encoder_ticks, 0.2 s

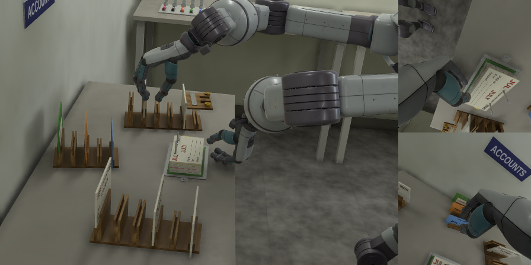R joints 118 26 -82 95 47 -80 70, 862 29 245, 13 1 -99, 99 0 13, 15, tips 21 40 153, 34 75 154, 9 76 154. L joints 126 34 -119 120 55 -40 -107, 671 -55 56, 72 -59 -38, 43 -6 90, 23, tips 21 -37 153, 29 -82 155, 6 -79 155. Torso joints 407. Base. Camera 709 1671 907, 1 -91 -42, -100 -5 8
3385,2342,1114,3126,2585,1137,2843,15,21,40,153,34,75,154,9,76,154,3484,2430,695,3416,2675,1588,826,23,21,-37,153,29,-82,155,6,-79,155,407,0,0,2048

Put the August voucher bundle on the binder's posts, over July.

3380,2292,1100,3134,2557,1106,2900,15,21,40,153,33,75,154,8,75,154,3462,2454,711,3461,2548,1544,885,22,21,-37,153,29,-79,154,6,-79,155,406,0,0,2048
